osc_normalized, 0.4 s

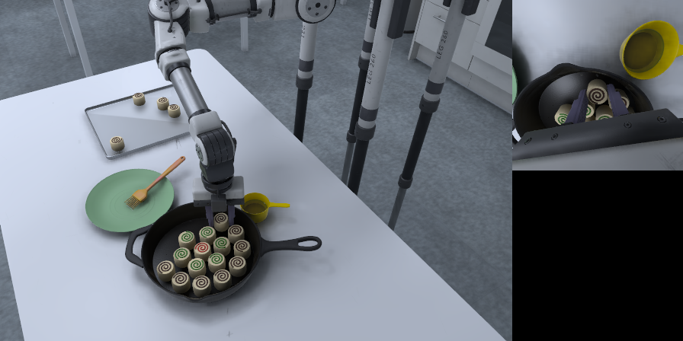R 648 266 789, 0 0 -100, -90 45 0, 36. Base. Camera 921 905 1590, -37 -63 -68, -87 50 0

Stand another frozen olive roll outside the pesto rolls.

[-0.001, 0.002, -0.046, 0.000, 0.000, 0.000, 0.35, 0.000, 0.000, 0.000]
